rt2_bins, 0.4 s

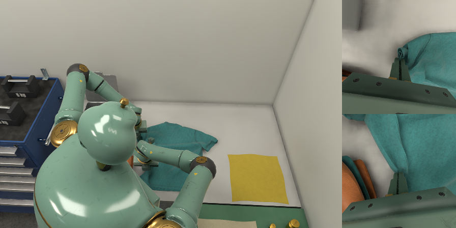R 318 166 18, 16 16 -98, 69 -72 0, 2. L 386 332 36, 6 8 -99, 78 -63 0, 3. Base. Camera -62 -407 1131, 46 49 -74, 72 -69 -1

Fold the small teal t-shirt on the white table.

0 121 134 139 130 131 128 249 130 127 136 130 131 128 249 128 128 128
